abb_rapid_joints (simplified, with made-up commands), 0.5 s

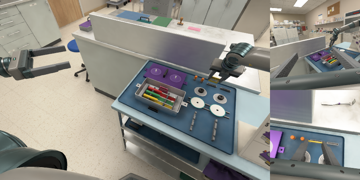R joints 93 34 -108 85 -111 63 69, 792 -249 80, 43 -8 -90, -18 -98 0, 49. L joints -24 48 53 124 122 -58 139, 448 437 306, 72 -69 -7, -69 -72 4, 128. Torso joints 758. Base. Camera 128 26 600, 62 21 -76, 32 -95 0
T_ROB_R: MoveAbsJ [93.0,34.4,-107.7,85.0,-111.5,62.7,69.3], v10, fine, tool0;
T_ROB_R: g_MoveTo 49.2;
T_ROB_L: MoveAbsJ [-24.2,48.0,52.7,123.9,122.2,-58.2,139.1], v10, fine, tool0;
T_ROB_L: g_MoveTo 128.0;
Set_torso [758.4];
Set_base [0.0,0.0,0.0];

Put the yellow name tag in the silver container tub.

T_ROB_R: MoveAbsJ [98.7,30.1,-108.0,102.3,-112.5,74.3,87.4], v300, fine, tool0;
T_ROB_R: g_MoveTo 46.3;
T_ROB_L: MoveAbsJ [-24.2,48.1,52.7,123.9,122.1,-58.2,139.2], v10, fine, tool0;
Set_torso [757.4];
